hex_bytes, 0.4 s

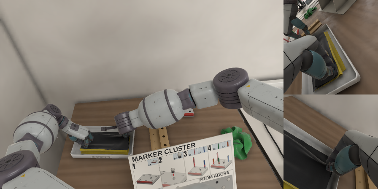R -147 881 680, -5 100 0, -3 0 100, 0, tips 20 47 154, 27 64 155, 6 59 154. L -364 896 627, -1 100 7, -100 -1 7, 0, tips 19 -53 152, 27 -65 155, 5 -61 153. Base. Camera 931, -4 66 75, 100 6 0

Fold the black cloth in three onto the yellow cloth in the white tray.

7FB83580C800800800FFF800800800800800800800800800800800800800800800FFC800800800800800800800800800800800800
